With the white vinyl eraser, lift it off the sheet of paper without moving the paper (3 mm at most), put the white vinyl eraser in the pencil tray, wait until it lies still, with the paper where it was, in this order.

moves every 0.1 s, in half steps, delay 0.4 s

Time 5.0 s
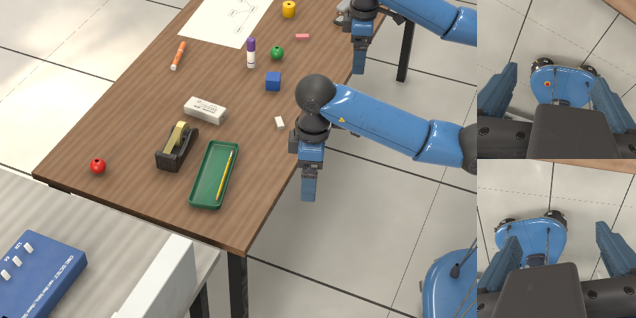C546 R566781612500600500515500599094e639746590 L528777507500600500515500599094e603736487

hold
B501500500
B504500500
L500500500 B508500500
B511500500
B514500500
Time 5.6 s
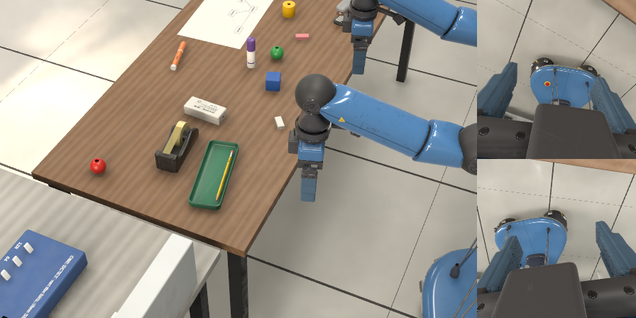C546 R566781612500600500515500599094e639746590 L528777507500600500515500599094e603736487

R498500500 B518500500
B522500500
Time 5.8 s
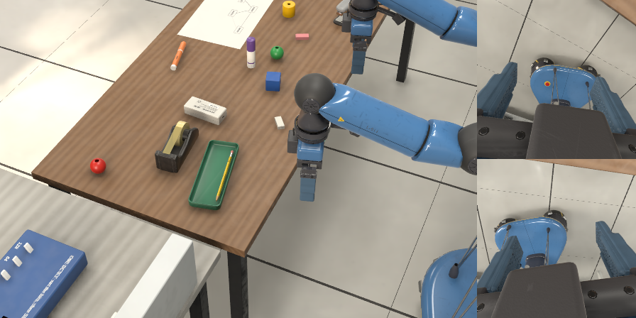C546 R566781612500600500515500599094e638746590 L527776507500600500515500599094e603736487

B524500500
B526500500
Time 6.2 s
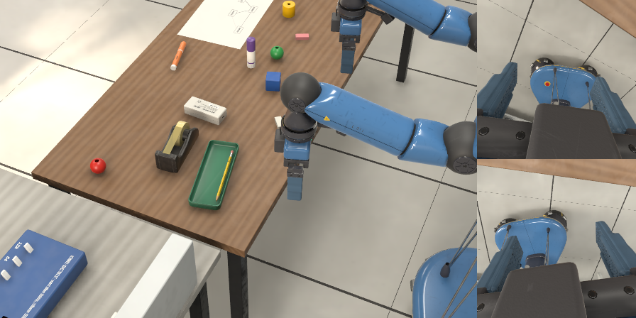C546 R558781613500600500515500599094e632746591 L520777508500600500515500599094e596736488

B532500500
B533500500
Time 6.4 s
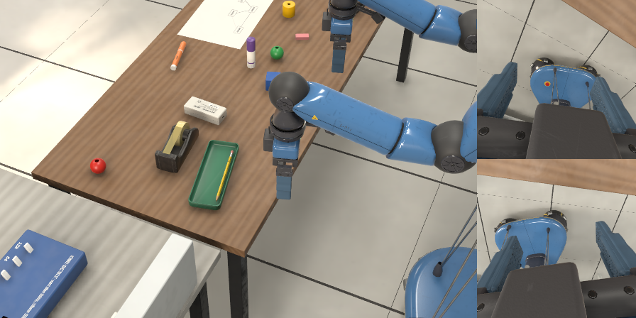C546 R553781614500600500515500599094e627746591 L514777509500600500515500599094e591736489

B534501500
B534501500
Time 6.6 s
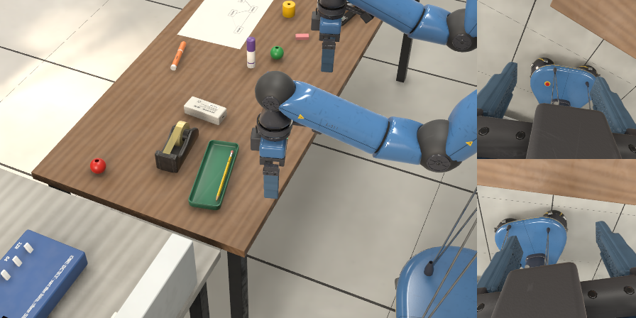C546 R546781615500600500515500599094e620746592 L508777509500600500514500599094e585736490

B534500500
B534500500
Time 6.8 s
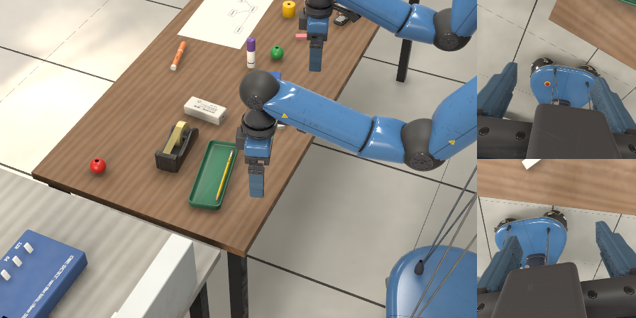C546 R539781616500600500515500599094e613746593 L500777510500600500515500599094e578736491

B533500500
B531500501
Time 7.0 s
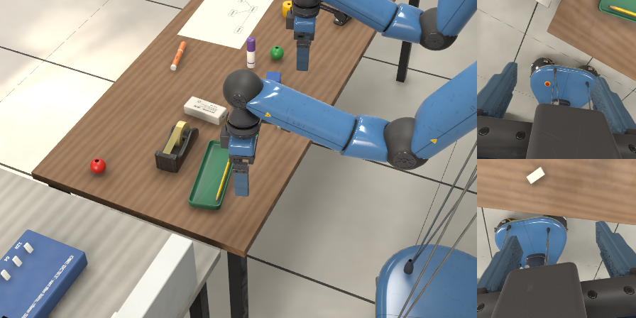C546 R531781617500600500515500599094e606746594 L493777511500600500515500599094e570736492

B529500501
B527500500
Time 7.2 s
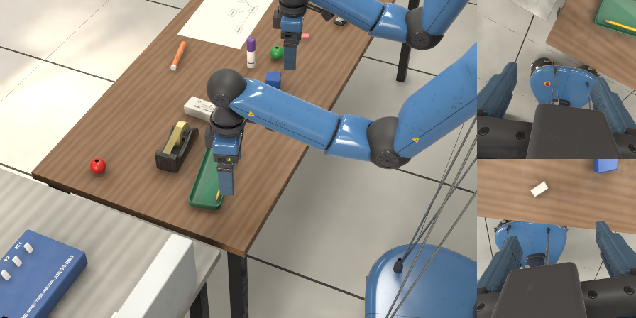C546 R523781618500600500515500599094e598746595 L485777512500600500514500599094e562736493

B525500500
B523500500
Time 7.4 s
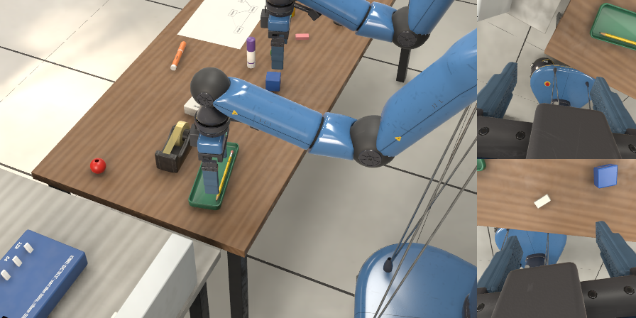C546 R516781619500600500515500599094e591746596 L478777513500600500514500599094e555736494

B520500500
B516500500
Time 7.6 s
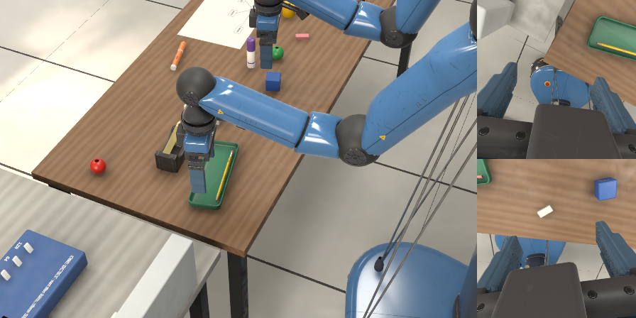C546 R510781620500600500515500599094e584746597 L471777514500600500514500599094e548736494

B512500500
B509500500
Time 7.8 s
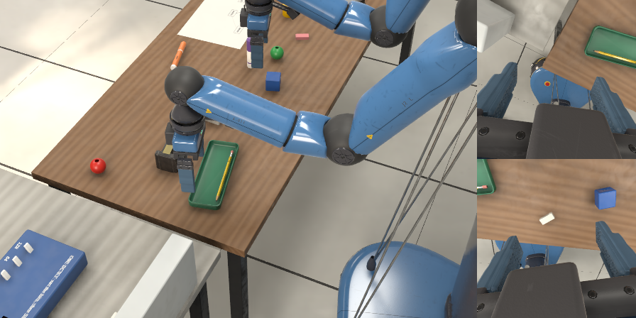C546 R504781621500600500514500599094e578746598 L466777515500600500514500599094e543736495

B506500500
hold
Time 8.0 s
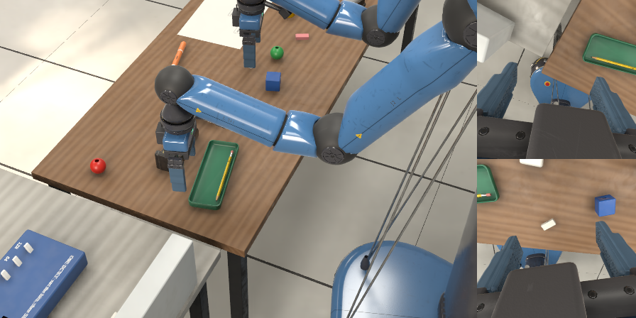C546 R501781621500600500515500599094e574746599 L463777515500600500514500599094e538736496

hold
R502500500500502500460
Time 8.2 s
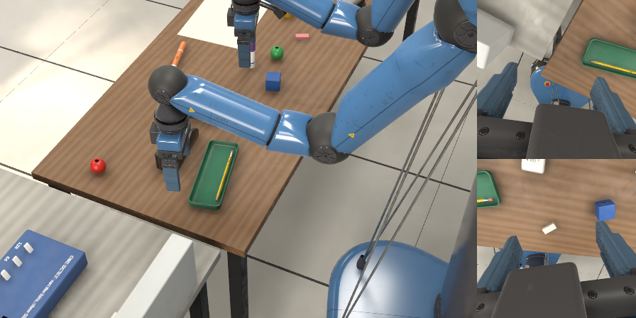C546 R497781622500600500515500599094e571746599 L459777516500600500514500599094e535736496

R509508496500516500460
R516518490500528500460
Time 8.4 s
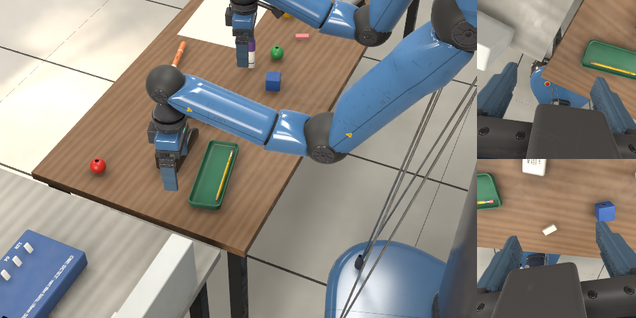C546 R497781622500600500515500599094e570746599 L459777516500600500514500599094e534736497

R522526487500534500500
R527532484500536500461
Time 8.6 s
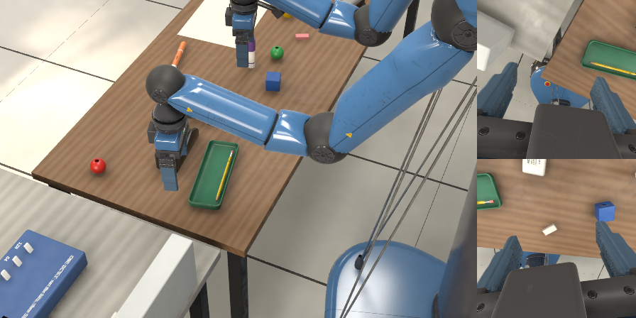C546 R497781622500600500515500599094e570746599 L459777516500600500514500599094e534736497

R531536483500534500500
R531538483500534500500
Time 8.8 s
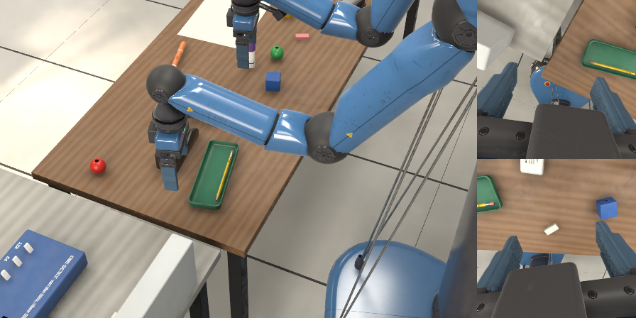C546 R497782621500600500520500598094e570747599 L459777516500600500514500599094e534736497

R531538483500534500500
R531538483500534500500
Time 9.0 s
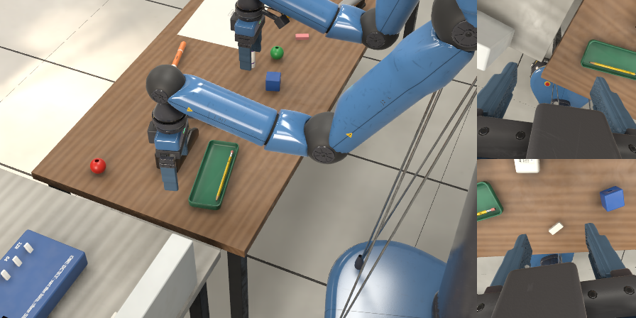C546 R501786620500600500536500593062e573748598 L459777516500600500514500599094e534736497

R529540484500534502500
R529540484500534500500
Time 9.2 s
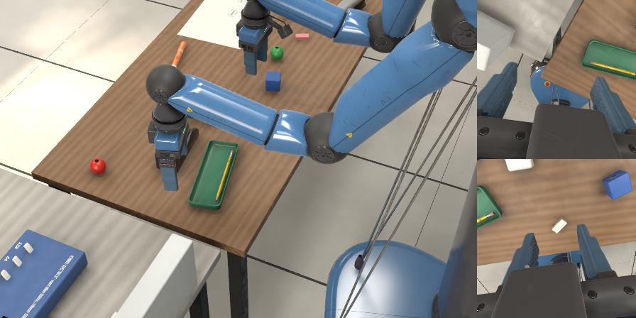C546 R504790618500600500548500588045e578749597 L459777516500600500514500599094e534736497

R528542486500536500500
R526542487500534500500
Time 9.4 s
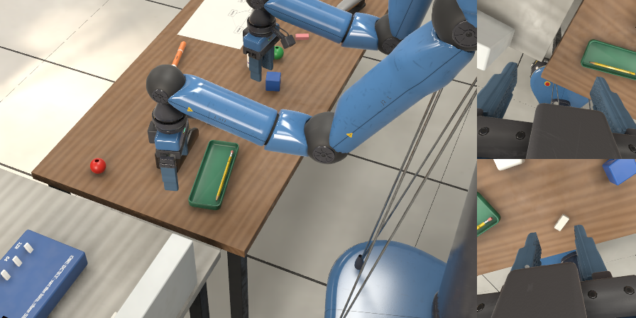C546 R508794616500600500559500581044e582750595 L459777516500600500514500599094e534736497

R524544487500534500500
R520546488500534500500
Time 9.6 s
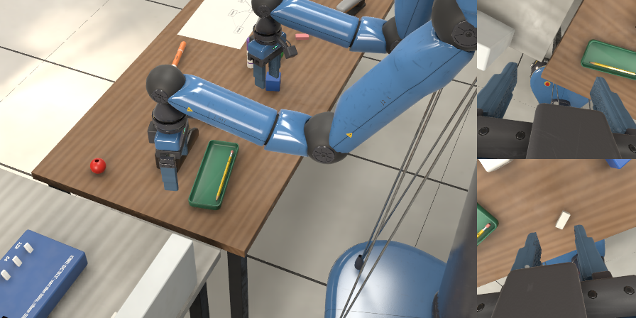C546 R510798614500600500567500574044e586751594 L459777516500600500514500599094e534736497

R514544491500534500500
R511538494500534502500
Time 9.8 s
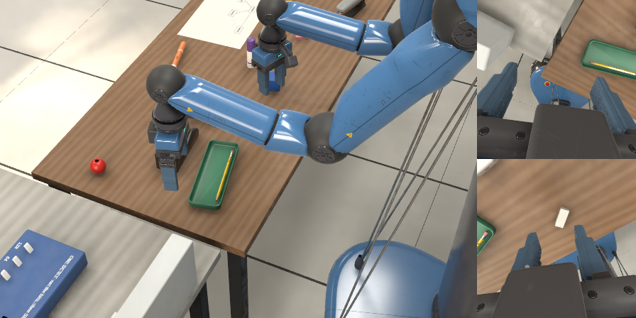C546 R513803613500600500577500564044e590751593 L459777516500600500514500599094e534736497

R507530496500534502500
R506522499500532500500
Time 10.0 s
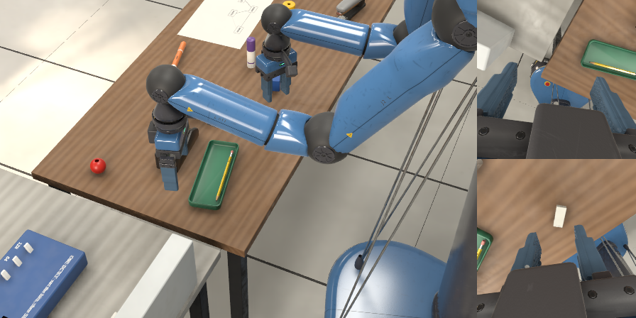C546 R516809611500600500586499550044e593751592 L459777516500600500514500599094e534736497

R502510500498520500500
R500502500
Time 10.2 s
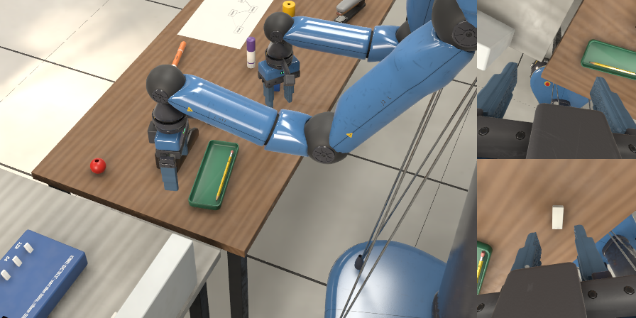C546 R517814610500600500592500538044e595751591 L459777516500600500514500599094e534736497

hold
hold
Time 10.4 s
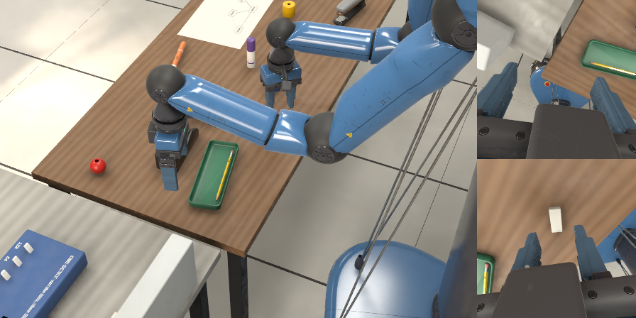C546 R518817610500600500597500526044e596751591 L459777516500600500514500599094e534736497

R500522498
R498542498502500500500
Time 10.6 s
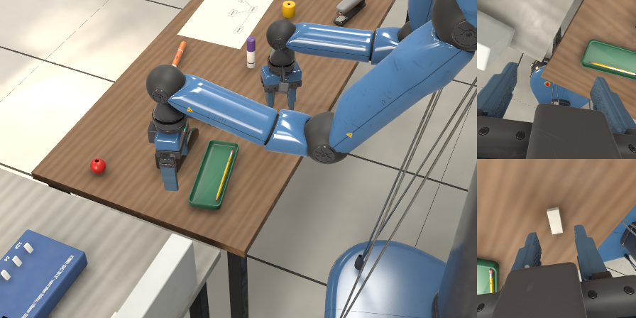C546 R519818610500600500598500520044e596751591 L459777516500600500514500599094e534736497

R498546498
R498540500
R500530500
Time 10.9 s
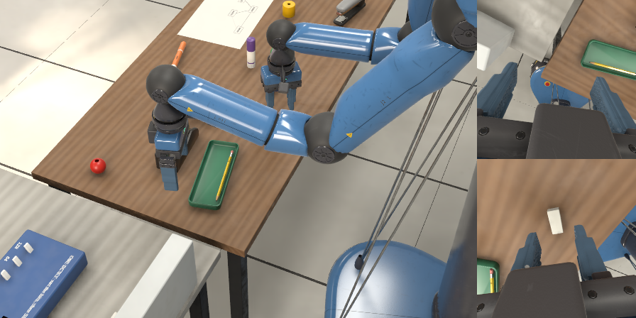C546 R518818610500600500598500520044e596751591 L459777516500600500514500599094e534736497

R500520500
hold
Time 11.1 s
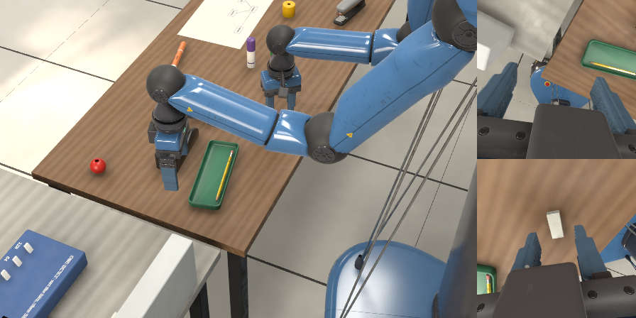C546 R518823609500600500598500520044e595751591 L459777516500600500514500599094e534736497

hold
R500500500500500500465
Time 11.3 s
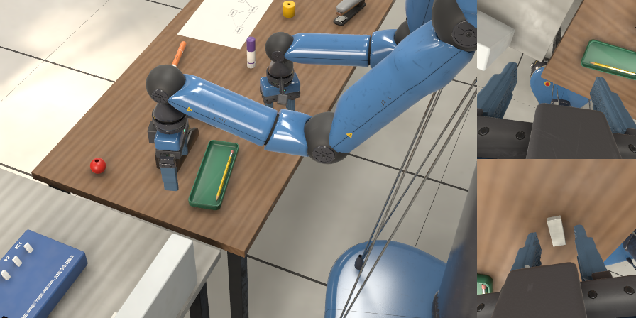C546 R518828609500600500598500520044e594751592 L459777516500600500514500599094e534736497

hold
R500498500
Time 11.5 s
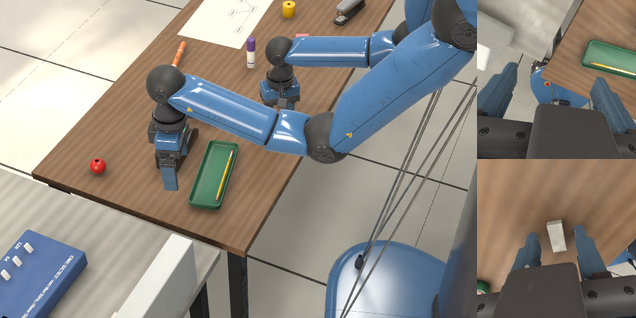C546 R518830609500600500598500520044e593751592 L459777516500600500514500599094e534736497

hold
hold
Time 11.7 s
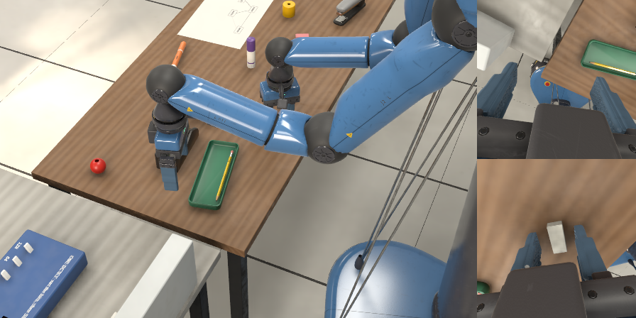C546 R518830609500600500598500520044e593751592 L459777516500600500514500599094e534736497

hold
hold
